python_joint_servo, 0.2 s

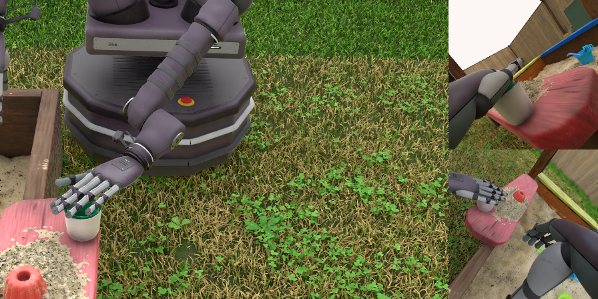R joints 4 19 -12 113 -21 7 -1, 592 -387 469, 0 0 -100, 100 0 0, 114, tips 15 -24 137, 21 109 141, 4 109 141, -13 110 136, -28 111 118. L joints -11 83 17 65 -28 -23 -16, 783 -200 307, 40 -41 -82, -61 56 -57, 27, tips 61 -118 83, 25 -152 118, 4 -169 119, -19 -158 115, -41 -136 96. Torso joints 55. Camera 1827 -153 1204, -81 17 -56, 14 98 10
right.servo_j([0.075, 0.338, -0.212, 1.979, -0.374, 0.127, -0.013])
right.gripper.move(0.114)
right.move_thumb(0.015, -0.024, 0.137)
right.move_index(0.021, 0.109, 0.141)
right.move_middle(0.004, 0.109, 0.141)
right.move_ring(-0.013, 0.110, 0.136)
right.move_little(-0.028, 0.111, 0.118)
left.servo_j([-0.190, 1.454, 0.289, 1.140, -0.485, -0.406, -0.283])
left.gripper.move(0.027)
left.move_thumb(0.061, -0.118, 0.083)
left.move_index(0.025, -0.152, 0.118)
left.move_middle(0.004, -0.169, 0.119)
left.move_ring(-0.019, -0.158, 0.115)
left.move_little(-0.041, -0.136, 0.096)
torso.move(0.055)

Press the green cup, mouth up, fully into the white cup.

right.servo_j([0.074, 0.339, -0.213, 1.980, -0.375, 0.125, -0.013])
left.servo_j([-0.189, 1.278, 0.263, 1.361, -0.401, -0.452, -0.316])
left.gripper.move(0.029)
left.move_thumb(0.062, -0.119, 0.083)
left.move_index(0.026, -0.159, 0.111)
left.move_middle(0.004, -0.172, 0.115)
left.move_ring(-0.019, -0.160, 0.112)
